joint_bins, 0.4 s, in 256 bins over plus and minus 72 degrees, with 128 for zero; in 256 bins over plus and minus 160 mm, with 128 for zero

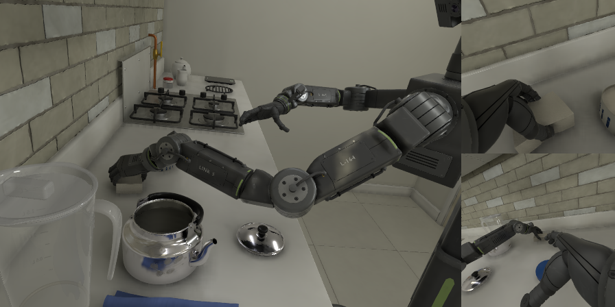R joints 74 14 -81 88 -78 31 -148, 460 199 1059, -51 64 -57, 73 67 10, 81, tips 13 -31 89, 18 110 90, 3 111 90, -11 111 88, -26 105 70. L joints 31 46 -5 64 34 -46 45, 634 553 925, 44 -19 -88, -64 -75 -16, 50, tips 13 -7 105, 18 -70 105, 3 -70 106, -11 -69 102, -23 -68 91. Torso joints 748. Camera -47 971 1366, 58 -71 -40, -74 -67 12

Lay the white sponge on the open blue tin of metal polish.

128 128 128 128 128 128 128 255 128 128 128 128 128 128 128 128 128 128 128 128 128 128 128 134 130 128 139 126 113 133 82 129 123 127 128 132 128 128 132 128 128 130 127 128 130 128 128
